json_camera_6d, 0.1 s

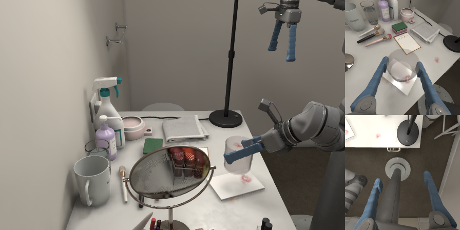R 407 -233 1160, 0 89 46, -19 -46 87, 124. L 194 105 904, -59 36 72, 66 -31 69, 83. Camera 637, 0 -88 -47
{"right": {"position": [0.407, -0.233, 1.160], "rotation": [-0.981, 0.090, -0.172, -0.194, -0.455, 0.869], "gripper": 0.124}, "left": {"position": [0.194, 0.105, 0.904], "rotation": [-0.471, -0.880, 0.053, 0.657, -0.310, 0.688], "gripper": 0.083}}

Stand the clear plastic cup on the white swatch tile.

{"right": {"position": [0.407, -0.233, 1.160], "rotation": [-0.981, 0.090, -0.171, -0.194, -0.456, 0.869], "gripper": 0.124}, "left": {"position": [0.200, 0.113, 0.890], "rotation": [-0.470, -0.880, 0.065, 0.663, -0.304, 0.684], "gripper": 0.066}}
